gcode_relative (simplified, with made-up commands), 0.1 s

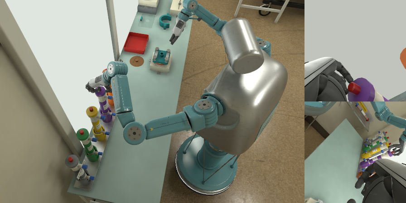R 529 -126 262, 22 6 -97, -26 96 0, 15, tips 17 26 106, 17 68 108, 6 44 74. L 557 421 277, 1 -1 -100, -75 -67 0, 32, tips 16 -14 108, 16 -80 109, 6 -43 70. Base. Camera -82 787 1254, 35 -43 -83, -75 -67 3

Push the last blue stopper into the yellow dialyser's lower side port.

T2 G91 G1 X0.0 Y0.0 Z11.2 A0.0 B0.0 C0.0 S38.4
T2 M100 (index) -0.3 -2.3 1.6
T2 M100 (middle) 0.0 0.0 1.0
